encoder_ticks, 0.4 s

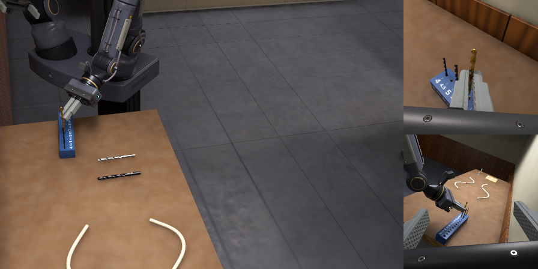R joints -14 -17 -11 141 86 50 29, 319 -50 310, 44 89 -7, 83 -38 40, 110. L joints -1 18 -18 135 -20 -38 172, 493 260 105, 88 -7 -46, -9 -100 -2, 5. Torso joints 488. Camera 1645 1285 1158, -73 -34 -59, -47 88 7
1885,1853,1922,3658,3021,2616,2383,110,2039,2257,1845,3589,1825,1616,4005,5,488

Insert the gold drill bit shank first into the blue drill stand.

1885,1854,1922,3656,3020,2616,2385,110,2126,2298,1916,3597,1820,1546,3989,0,487
